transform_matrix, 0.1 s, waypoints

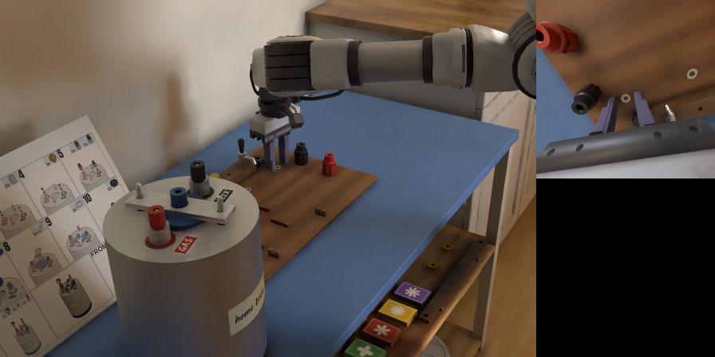R 762 -230 26, 0 0 -100, 38 93 0, 30. Base. Camera 215 1001 776, 36 -78 -51, -92 -39 -5
matrix: -0.927 0.375 0.001 0.762 0.375 0.927 0.000 -0.230 -0.001 0.000 -1.000 0.026; gripper: 0.030
base: 0.000 0.000 0.000

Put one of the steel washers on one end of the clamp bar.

matrix: -0.931 0.366 -0.009 0.762 0.366 0.931 0.007 -0.230 0.011 0.003 -1.000 0.023; gripper: 0.028
base: 0.000 0.000 -0.001
